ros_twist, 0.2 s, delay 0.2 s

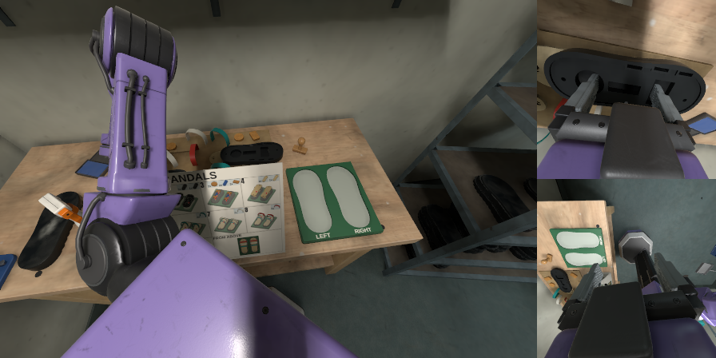R 420 -260 449, 0 0 -100, -62 -78 0, 94. L 213 610 43, 8 8 -99, -67 74 1, 94. Base. Head 34 55. Camera 110 40 649, 47 32 -82, 56 -83 0

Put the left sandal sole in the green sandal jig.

right_twist: {linear: {x: 0.000, y: 0.000, z: 0.000}, angular: {x: 0.00, y: 0.00, z: 0.00}}
right_gripper: {position: 0.094}
left_twist: {linear: {x: -0.001, y: 0.000, z: 0.002}, angular: {x: 0.00, y: 0.00, z: 0.00}}
left_gripper: {position: 0.079}
cmd_vel: {linear: {x: 0.000, y: 0.000}, angular: {z: 0.00}}
head: {pan: 0.00, tilt: 0.00}
